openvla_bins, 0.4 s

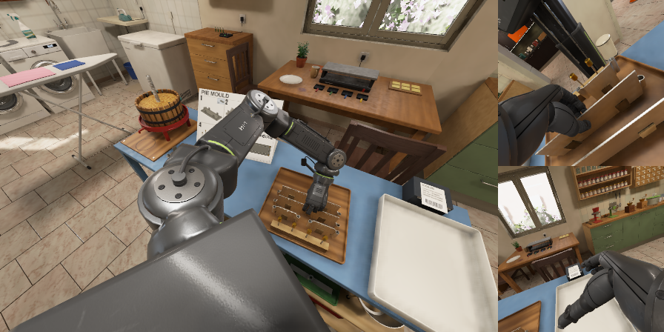R 527 183 219, -34 -18 92, 91 -31 27, 81, tips 13 -10 103, 18 89 104, 3 90 105, -11 90 102, -24 88 86. L 215 153 632, 0 67 74, 42 -67 61, 6, tips 13 -31 105, 20 -50 105, 5 -49 105, -9 -34 55, -18 -33 51. Base. Head 61 48. Camera 637, 0 -67 -75

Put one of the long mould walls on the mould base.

128 128 128 128 128 128 255 128 128 128 128 128 128 128 128 128 128 128 128 128 128 128 128 129 128 128 128 128 0 128 126 128 128 132 128 128 131 128 128 128 128 128 128 128 128 128 128 128 128
